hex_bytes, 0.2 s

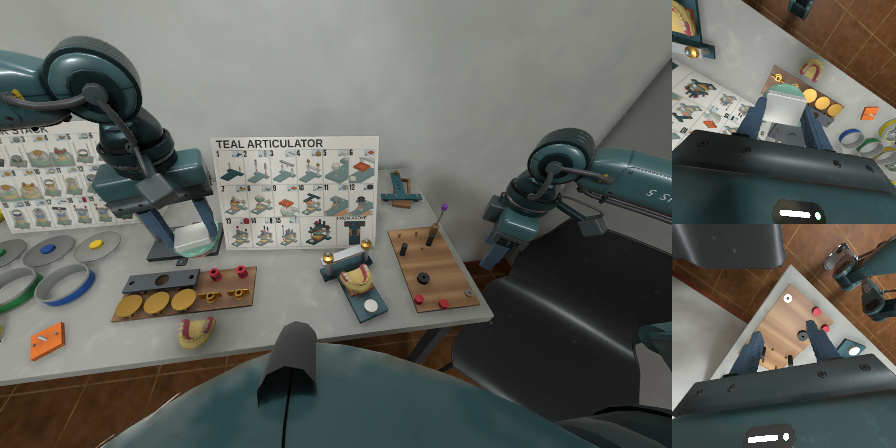R 305 385 298, 0 100 0, -52 0 -86, 60. L -223 280 252, -1 100 0, -92 -1 -40, 48. Base. Head -8 46. Camera 535, 0 72 69, 100 0 0

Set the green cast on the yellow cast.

80080080080080080074486F62B8F8800800800A64800800800800800
